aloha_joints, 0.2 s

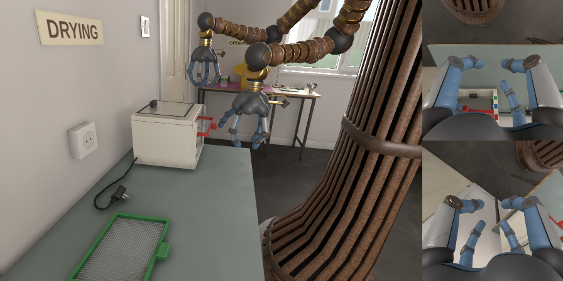R joints 46 48 -85 97 48 -98 -44, 652 -177 253, 0 0 -100, 0 100 0, 60, tips 0 -39 179, 40 0 179, 0 40 179, -40 0 179. L joints 87 -49 -46 123 -32 -85 -87, 376 218 135, 1 0 -100, -80 60 -1, 160, tips 0 40 178, 39 0 179, 0 -140 161, -40 0 179. Torso joints 625. Base. Camera 332 1003 450, 20 -90 -39, -97 -24 6
[1.516, -0.856, -0.795, 2.151, -0.564, -1.484, -1.521, 0.82, 0.000, 0.040, 0.178, 0.039, 0.000, 0.179, 0.000, -0.140, 0.161, -0.040, 0.000, 0.179, 0.802, 0.830, -1.484, 1.696, 0.837, -1.718, -0.767, 0.31, 0.000, -0.039, 0.179, 0.040, 0.000, 0.179, 0.000, 0.040, 0.179, -0.040, 0.000, 0.179, 0.625, 0.000, 0.000, 0.000]

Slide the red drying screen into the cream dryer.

[1.572, -0.798, -0.891, 2.085, -0.586, -1.517, -1.475, 0.82, 0.000, 0.039, 0.178, 0.040, 0.000, 0.179, 0.000, -0.140, 0.160, -0.040, 0.000, 0.179, 0.802, 0.830, -1.484, 1.695, 0.837, -1.717, -0.768, 0.31, 0.000, -0.039, 0.179, 0.040, 0.000, 0.179, 0.000, 0.040, 0.179, -0.040, 0.000, 0.179, 0.625, 0.000, 0.000, 0.000]
